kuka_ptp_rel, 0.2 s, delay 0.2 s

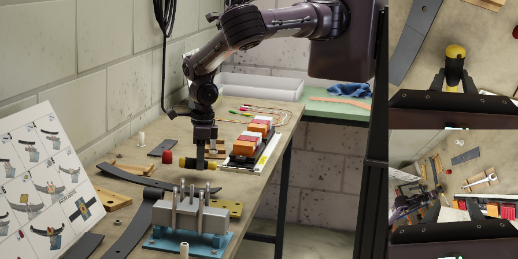R joints 119 52 -116 111 -40 33 -16, 476 -63 313, 0 66 -76, 0 -76 -66, 55. L joints 90 71 -120 116 -63 -13 -24, 359 319 47, 0 0 -100, 42 -91 0, 36. Torso joints 824. Base. Camera -347 1937 609, 40 -88 -25, -91 -42 5

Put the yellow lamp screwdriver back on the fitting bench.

R: PTP_REL {A1 0.67, A2 -0.16, A3 -1.09, A4 0.19, A5 0.85, A6 0.01, A7 0.29}
L: PTP_REL {A1 -2.06, A2 -0.65, A3 0.43, A4 -1.23, A5 1.45, A6 -0.56, A7 -0.69}
L: GRIP(29.6)
SET_torso({t1 1.4})
